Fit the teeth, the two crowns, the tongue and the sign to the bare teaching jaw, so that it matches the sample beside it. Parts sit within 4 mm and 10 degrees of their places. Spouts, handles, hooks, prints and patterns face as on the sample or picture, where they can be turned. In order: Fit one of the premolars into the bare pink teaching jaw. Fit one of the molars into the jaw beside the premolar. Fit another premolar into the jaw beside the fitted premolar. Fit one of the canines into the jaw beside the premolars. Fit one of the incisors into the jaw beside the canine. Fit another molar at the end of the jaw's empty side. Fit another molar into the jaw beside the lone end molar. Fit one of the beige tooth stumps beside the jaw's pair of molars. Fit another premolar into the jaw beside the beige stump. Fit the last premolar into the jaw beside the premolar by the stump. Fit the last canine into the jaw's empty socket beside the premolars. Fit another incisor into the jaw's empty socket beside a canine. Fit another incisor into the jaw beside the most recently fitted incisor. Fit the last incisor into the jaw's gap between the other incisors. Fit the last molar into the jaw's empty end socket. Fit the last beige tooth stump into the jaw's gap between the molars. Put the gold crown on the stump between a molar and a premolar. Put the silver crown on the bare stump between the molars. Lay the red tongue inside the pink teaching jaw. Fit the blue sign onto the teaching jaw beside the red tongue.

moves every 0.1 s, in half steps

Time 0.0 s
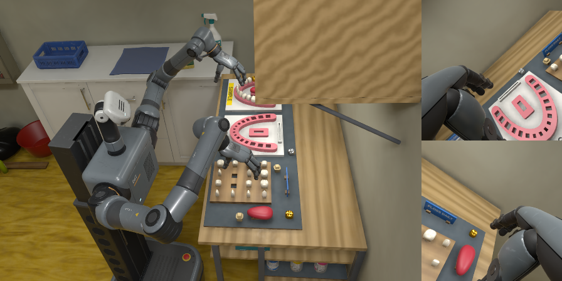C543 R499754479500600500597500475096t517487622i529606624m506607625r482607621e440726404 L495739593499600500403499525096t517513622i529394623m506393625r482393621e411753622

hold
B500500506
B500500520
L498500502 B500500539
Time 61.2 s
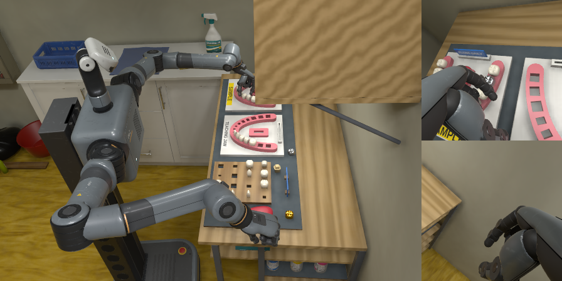C543 R511735394500600499600500501013t517526623i525566625m506544575r487540567e398683376 L515781619481593468424466445031t517486623i526422625m506456575r487460567e414727623

L564524300502520500500e585530459
L555508294505522495500e586524453
L543494297507522492500e585512449
L530486304508524490500e583500448
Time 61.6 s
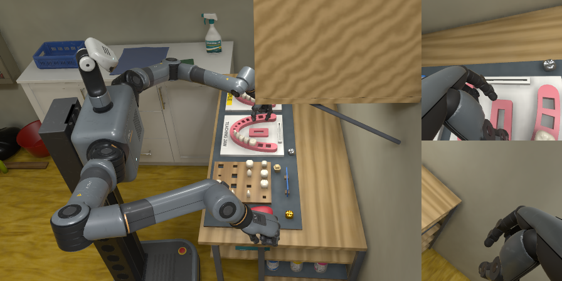C543 R511735394500600499600500501013t517526623i525566625m506544575r487540567e398683376 L528784574478594475415469457031t517486623i526422625m506456575r487460567e433732613

L516478315510524488500e576492445
L503474330512522487500e570486444
L494472344511522485500e564478446
L487472362511522483500e554478448
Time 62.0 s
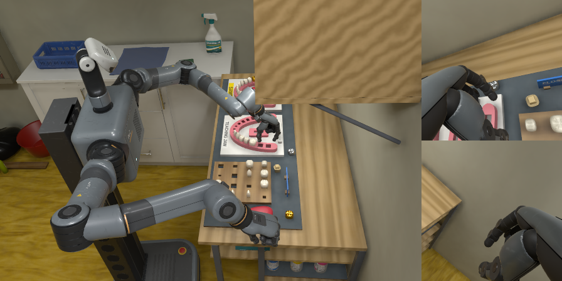C543 R511735394500600499600500501013t517526623i525566625m506544575r487540567e398683376 L530779540483598486407479469031t517486623i526422625m506456575r487460567e449729601

L481474379509520484500e545474454
L479478400509516486500e538476457
L479482419507514486500e533478460
L480486433506512489500e524480468
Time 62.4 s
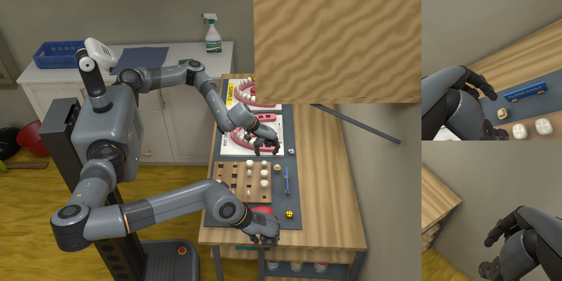C543 R511735394500600500600500501013t517526623i525566625m506544575r487540567e398683376 L526773513495600497402494482031t517486623i526422625m506456575r487460567e458724591

L483488448506510491500e519484474
L487492466505506493500e513486483
L492496481502504498500
hold
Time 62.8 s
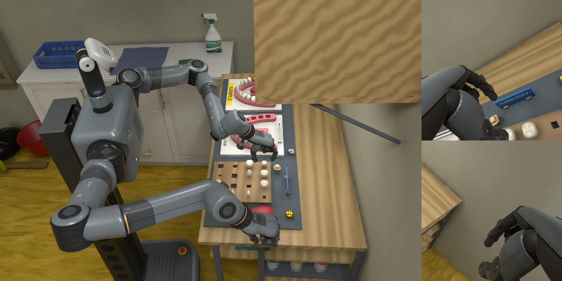C543 R511735394500600500600500501013t517526623i525566625m506544575r487540567e398683376 L523772505500600500401500487031t517486623i526422625m506456575r487460567e461721586

hold
hold
hold
L500514500
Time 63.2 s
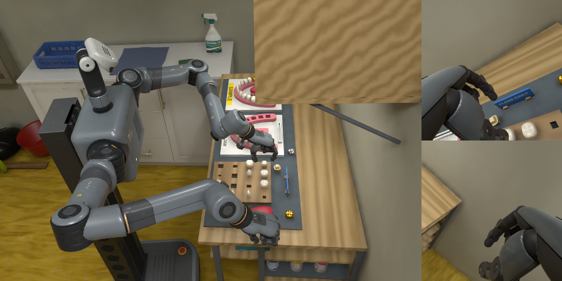C543 R511735395500600500600500501013t517526623i525566625m506544575r487540567e398683376 L523772505500600500401500488031t517486623i526422625m506456575r487460567e461721586

L500534498
L499562496
L501584496500502498500
L502588498e494536489
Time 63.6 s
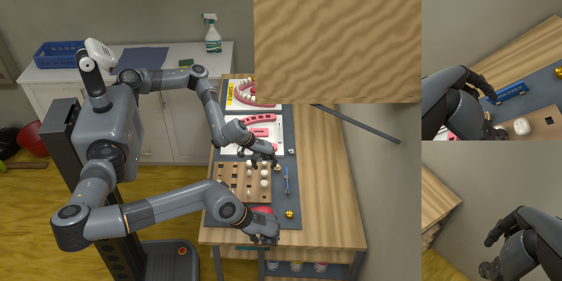C543 R511735394500600500600500501013t517526623i525566625m506544575r487540567e398683376 L523784504500600500401500488031t517486623i526422625m506456575r487460567e461727585

L501576496e496528489
L502554498
L498532498
L498514500
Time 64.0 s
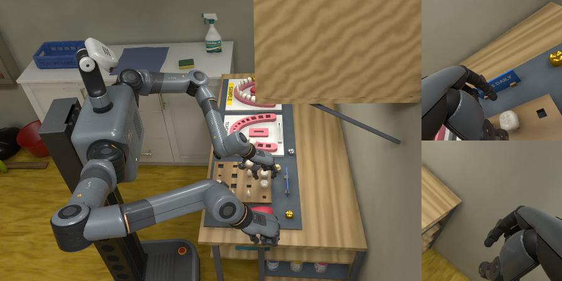C543 R511735394500600500600500501013t517526623i525566625m506544575r487540567e398683376 L523797504500600500401500489031t517486623i526422625m506456575r487460567e460732582

hold
hold
hold
L500516500t500495500i500505500
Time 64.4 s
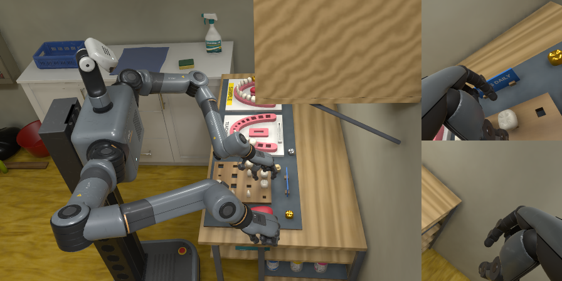C543 R511735394500600500600500501013t517526623i525566625m506544575r487540567e398683376 L523798504500600500401500489030t517486623i526422625m506456575r487460567e460732582

L500532500500502500500
L500536500i500505500
L500530500t500496500i500505500
L500520500i500505500
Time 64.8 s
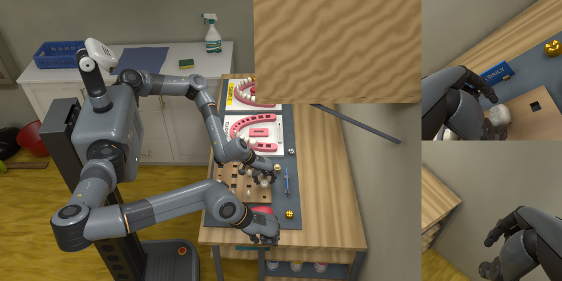C543 R511735394500600500600500501013t517526623i525566625m506544575r487540567e398683376 L523804504500600500401500489023t517481624i526427625m506456575r487460567e459736581

L498510500t500496500i500505500
L498504500t500496500i500505500
Lt500496500i500505500
Lt500496500i500502500
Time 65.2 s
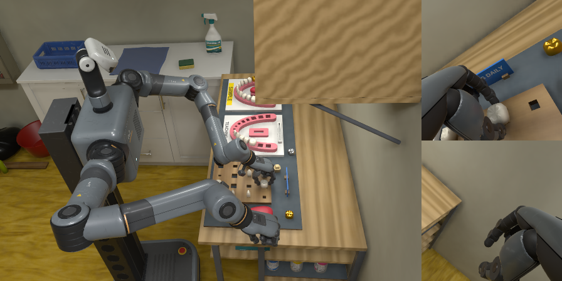C543 R511735394500600500600500501013t517526623i525566625m506544575r487540567e398683376 L523806504500600500401500489016t517477624i525433625m506456575r487460567e458736581

L500498500t500498499i500503499r500500499
L500486500t500494499i499506498m500500498r500499498
L500470502t500491498i499510497m500500497r500500497e506480507
L502442508500496500500t501490498r500500497e507470513
